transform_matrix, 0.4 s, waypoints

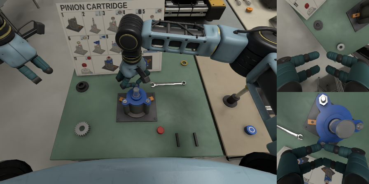R 415 10 102, 0 0 -100, -51 86 0, 3, tips 19 -10 109, 19 9 109, -19 5 107, -19 -5 107. L 372 287 216, 0 0 -100, -60 -80 0, 14, tips 19 15 109, 19 -15 109, -19 -14 109, -19 14 109. Base. Camera 121 0 542, 49 -1 -87, -3 -100 0
right matrix: -0.857 -0.515 -0.002 0.415 -0.515 0.857 -0.002 0.010 0.002 -0.001 -1.000 0.102; gripper: 0.003; thumb: 0.019 -0.010 0.109; index: 0.019 0.009 0.109; middle: -0.019 0.005 0.107; ring: -0.019 -0.005 0.107
left matrix: 0.798 -0.603 -0.002 0.372 -0.603 -0.798 -0.002 0.287 0.000 0.003 -1.000 0.216; gripper: 0.014; thumb: 0.019 0.015 0.109; index: 0.019 -0.015 0.109; middle: -0.019 -0.014 0.109; ring: -0.019 0.014 0.109
base: 0.000 0.000 0.000

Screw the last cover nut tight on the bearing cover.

right matrix: -0.920 -0.391 0.005 0.416 -0.391 0.920 -0.006 0.009 -0.003 -0.007 -1.000 0.100; gripper: 0.000; thumb: 0.019 0.001 0.100; index: 0.019 -0.009 0.093; middle: -0.019 -0.009 0.094; ring: -0.019 0.008 0.095
left matrix: 0.806 -0.592 -0.004 0.372 -0.592 -0.806 0.000 0.286 -0.003 0.003 -1.000 0.216; middle: -0.019 -0.014 0.108; ring: -0.019 0.014 0.108
